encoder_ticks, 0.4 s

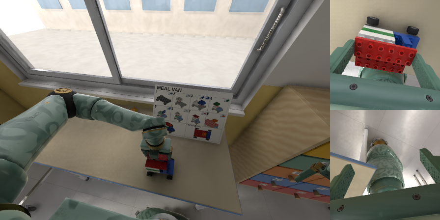R joints 107 98 -107 126 -128 111 -137, 295 -440 201, -16 1 -99, -76 -64 12, 110. L joints 84 30 -101 123 -141 98 69, 350 89 118, 1 0 -100, 5 -100 0, 95. Torso joints 297. Base. Camera 162 16 614, 68 14 -72, 20 -98 0
3265,3158,827,3482,597,3306,494,110,3008,2393,895,3449,442,3160,2832,95,297,0,0,2048

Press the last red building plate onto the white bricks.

3265,3158,827,3482,597,3306,494,110,2996,2394,890,3438,439,3149,2829,86,297,0,0,2048
